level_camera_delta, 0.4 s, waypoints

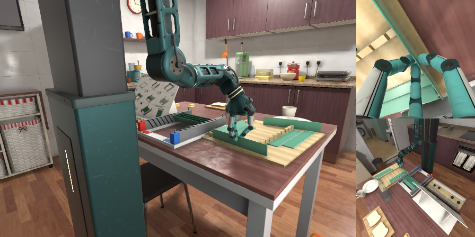R 223 274 724, 0 100 1, -93 0 37, 7, tips 0 -10 153, 12 7 153, -10 6 152. Base. Camera 322, -1 26 97, 100 2 0

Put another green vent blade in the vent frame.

R500501500501501499493t500507498i494497497m507496497 B500500501
